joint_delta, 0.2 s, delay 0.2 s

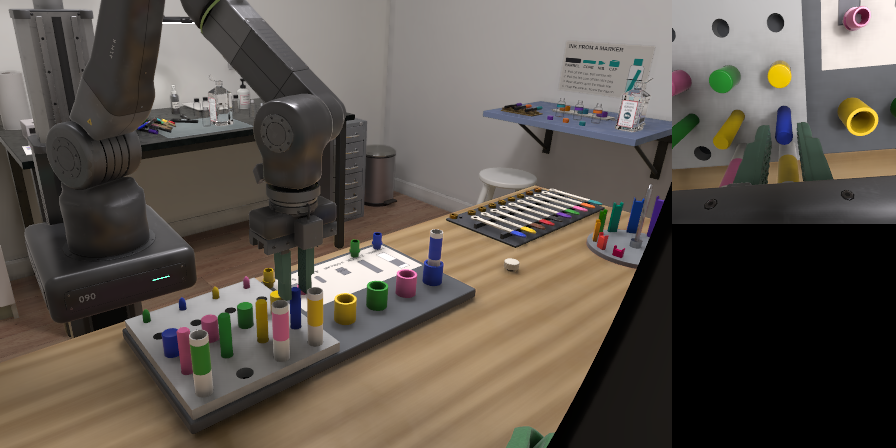R joints -27 37 93 0 50 24, 502 151 99, 0 0 -100, -6 100 0, 23. Torso joints 436. Camera 1061 -174 464, -75 53 -39, 57 82 1

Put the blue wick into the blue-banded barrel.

R497480491500529503489
